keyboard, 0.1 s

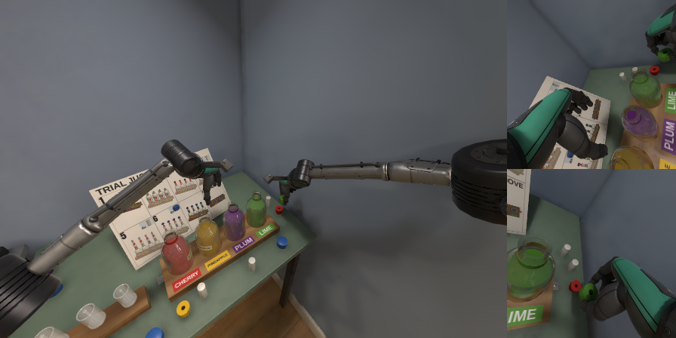R 125 476 512, 0 100 0, -10 0 99, 15, tips 15 25 124, 15 66 125, 6 44 67, -9 40 60, -21 40 54. L -135 378 438, 0 100 2, -14 2 -99, 76, tips 15 -1 124, 20 -93 126, 4 -93 125, -13 -92 121, -28 -94 107. Base. Head -4 29. Camera 595, 0 55 84, 100 0 0

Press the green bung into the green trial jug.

R> a13 r18 w1 q2 x14 thumb 0 -2 1 index -1 2 1 middle 0 0 -2 little 0 1 -1 L> a23 r1 s6 q2
